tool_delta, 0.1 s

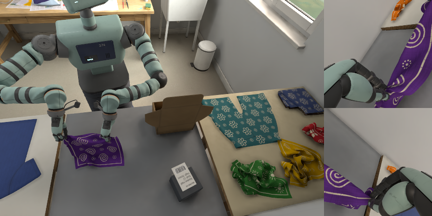R -403 742 365, 0 100 0, -6 0 -100, 0, tips 13 34 103, 17 46 104, 4 47 104. L -214 773 381, 0 100 1, 12 -1 99, 0, tips 13 -33 106, 18 -45 106, 4 -45 106. Base. Camera 1704, 5 80 59, 100 -6 0

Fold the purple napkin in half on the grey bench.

R496482514504500500500t500504499i500497499m500499500 L504515511497500500500t501485495i499510496m499506497 B500500500
